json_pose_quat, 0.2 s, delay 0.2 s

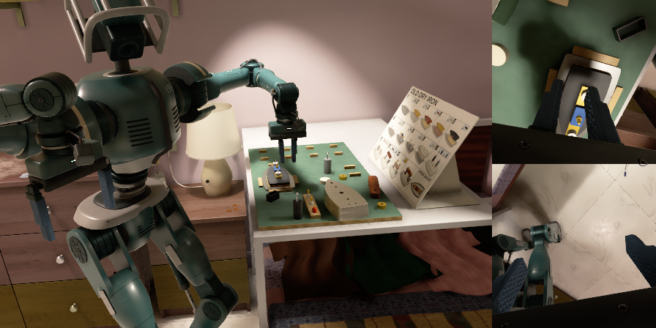R 307 -370 275, 0 0 -100, 0 -100 0, 110. L 308 357 117, 0 0 -100, -78 -63 0, 26. Base. Camera 901 -714 603, -54 76 -38, 83 56 -6
{"right": {"position": [0.307, -0.370, 0.275], "rotation": [0.001, 1.000, 0.000, 0.001], "gripper": 0.110}, "left": {"position": [0.308, 0.357, 0.117], "rotation": [0.000, -0.903, 0.429, -0.001], "gripper": 0.026}, "base": [0.000, 0.000, 0.000]}

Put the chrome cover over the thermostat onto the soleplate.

{"left": {"position": [0.410, 0.337, 0.121], "rotation": [0.000, -0.915, 0.402, 0.001], "gripper": 0.079}}
